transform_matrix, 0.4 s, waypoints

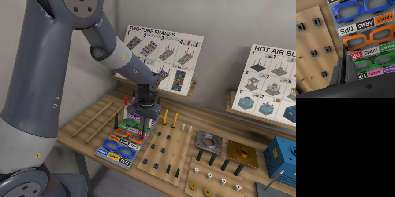R 325 -328 98, 1 0 -100, 56 83 0, 5. Camera -154 -221 568, 81 -19 -55, -18 -98 8
matrix: -0.830 0.558 0.005 0.325 0.558 0.830 -0.003 -0.328 -0.006 0.000 -1.000 0.098; gripper: 0.005

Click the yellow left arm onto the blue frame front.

matrix: -0.827 0.562 0.003 0.325 0.562 0.827 -0.001 -0.328 -0.004 0.001 -1.000 0.096; gripper: 0.022
